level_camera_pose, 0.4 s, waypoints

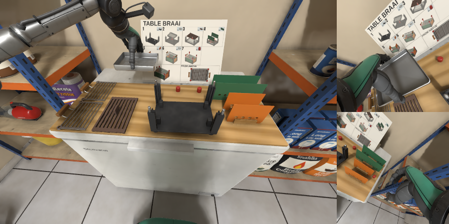R 411 134 261, 0 100 0, 9 0 100, 36, tips 15 21 124, 24 72 125, 6 73 125, -10 41 66, -21 39 60. L -132 224 518, 0 100 -1, -8 -1 -100, 96, tips 16 20 119, 21 -113 120, 4 -112 123, -12 -112 119, -28 -104 102. Base. Head 5 36. Camera 399, -1 72 69, 100 2 0
R603534315500600500509500600036t500500500i500500500m500500500r500500500l500500500 L467556379500600499492499400096t500500500i500500500m500500500r500500500l500500500 B500500500 E500500

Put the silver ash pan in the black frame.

R603533315500600500509500600036i499500500 L483553364500600498492498400096t496474505i500523506m500513502r501506502l500500501
